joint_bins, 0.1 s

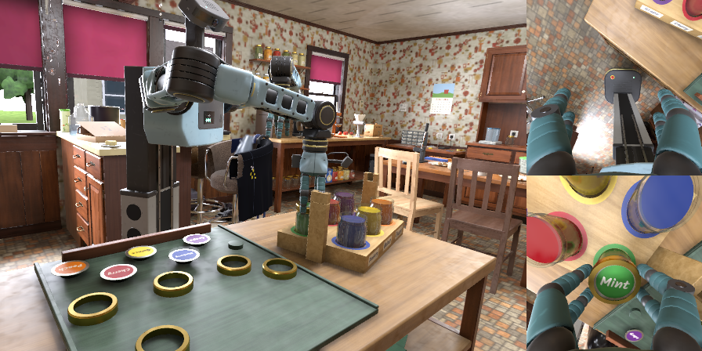R joints 101 51 -110 100 -85 78 -53, 489 -231 111, 0 0 -100, 18 -98 0, 57, tips 19 -36 131, 19 38 131, -19 37 131, -19 -36 131. L joints 104 43 -80 129 -70 99 -1, 320 103 259, 0 0 -100, 0 -100 0, 112, tips 19 66 131, 19 -66 131, -19 -66 131, -19 66 131. Torso joints 740. Base. Camera 587 -1066 340, -25 95 -19, 96 27 5

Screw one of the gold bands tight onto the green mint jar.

127 127 128 127 128 127 131 91 128 139 124 128 113 121 128 113 121 128 144 121 128 128 128 128 128 128 128 255 128 128 128 128 128 128 128 128 128 128 128 128 128 128 128 128
